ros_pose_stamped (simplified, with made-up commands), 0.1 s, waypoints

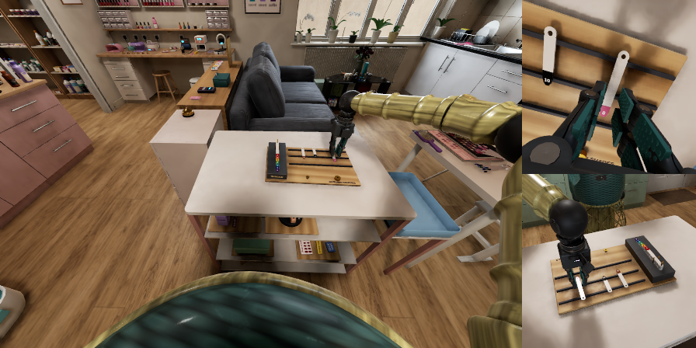R 887 -157 57, -12 -3 -99, 19 -98 0, 20. Camera 129 20 578, 69 18 -70, 26 -97 0
pose: {position: {x: 0.8871, y: -0.1568, z: 0.0567}, orientation: {x: 0.993, y: 0.097, z: -0.063, w: 0.006}}
gripper: {position: 0.0201}

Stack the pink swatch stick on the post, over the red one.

pose: {position: {x: 0.8788, y: -0.1569, z: 0.0467}, orientation: {x: 0.993, y: 0.094, z: -0.066, w: 0.007}}
